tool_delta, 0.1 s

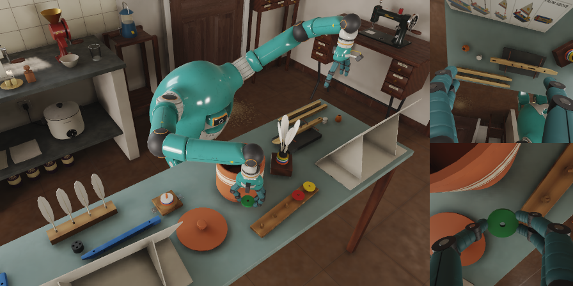R 120 905 769, 1 100 9, 97 1 -24, 40, tips 0 -28 145, 12 28 146, -12 29 146. L 520 690 1262, 0 100 1, -71 0 -71, 126, tips 0 75 145, 12 -74 147, -12 -74 147. Base. Camera 1007, 0 64 77, 100 0 0

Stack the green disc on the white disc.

R492447499500499497485t500510498i500494498m500492499 L500500500 B500500500
